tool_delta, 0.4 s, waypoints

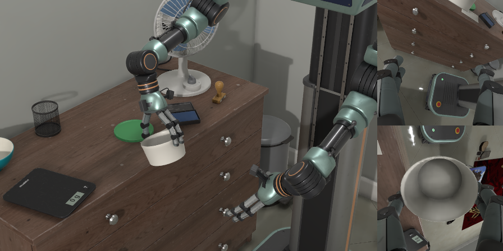R -86 986 1555, 23 93 -28, 72 -36 -60, 118, tips 0 -70 146, 12 64 147, -12 65 147. L 144 1014 1326, -52 63 58, 49 -33 80, 126, tips 0 74 145, 12 -73 147, -12 -73 147. Camera 1099, 0 52 86, 100 1 0

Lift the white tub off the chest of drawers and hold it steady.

R522616550470500501485t500510503i500489502m500491502 L499539549504524524500i500500500m500500500
